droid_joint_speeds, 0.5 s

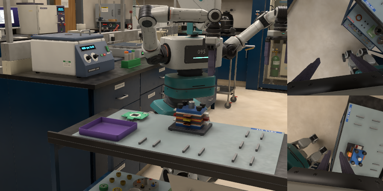R joints 137 27 -111 97 -49 88 16, 406 -107 239, 0 1 -100, 72 -69 0, 36. L joints -1 124 25 110 130 -96 30, 336 355 256, 0 0 -100, 0 -100 0, 128. Torso joints 264. Base. Camera 1742 -1033 521, -89 39 -24, 40 92 1

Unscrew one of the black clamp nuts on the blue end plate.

[0.22, 0.26, -0.46, 0.05, 0.02, -0.09, 1.78, 0.72, 0.00, 0.01, 0.01, -0.01, 0.01, 0.00, 0.00, 0.00, -0.003, 0.000, 0.000, 0.000]
